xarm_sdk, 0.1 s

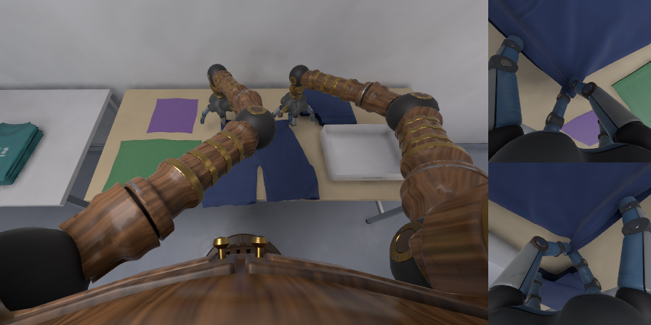R 777 -274 880, 0 -9 -100, 100 0 0, 0, tips 0 -11 173, 120 1 176, 1 9 172, -116 0 177. L 780 79 890, 0 0 -100, -100 0 0, 0, tips 0 11 183, 116 0 177, 0 -8 183, -116 0 177. Base. Camera 103 -5 1705, 46 -1 -89, -3 -100 0
right.set_servo_cartesian([777.3, -274.4, 880.1, -179.8, 4.9, 90.0])
right.set_gripper_position(0)
right.move_thumb(0.0, -10.7, 173.5)
right.move_index(119.6, 0.9, 175.7)
right.move_middle(1.2, 8.7, 171.8)
right.move_ring(-115.7, 0.0, 176.9)
left.set_servo_cartesian([780.3, 79.3, 890.1, -180.0, -0.1, -89.9])
left.set_gripper_position(0)
left.move_thumb(0.0, 10.9, 183.0)
left.move_index(115.8, -0.2, 177.2)
left.move_middle(0.3, -7.6, 182.7)
left.move_ring(-115.8, 0.0, 176.8)
base.move(0.0, 0.0, 0.0)

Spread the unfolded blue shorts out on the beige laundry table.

right.set_servo_cartesian([778.1, -275.8, 881.2, -179.9, 5.1, 90.1])
right.move_thumb(0.0, 7.2, 160.5)
right.move_index(117.7, 0.5, 176.6)
right.move_middle(0.3, -16.6, 152.0)
right.move_ring(-115.8, 0.0, 176.9)
left.set_servo_cartesian([780.7, 81.1, 890.8, -180.0, 0.1, -89.9])
left.move_thumb(0.0, -28.0, 155.2)
left.move_index(115.5, 0.0, 177.3)
left.move_middle(0.3, 44.3, 142.0)
left.move_ring(-115.7, 0.0, 176.9)
base.move(37.3, 0.0, 0.0)
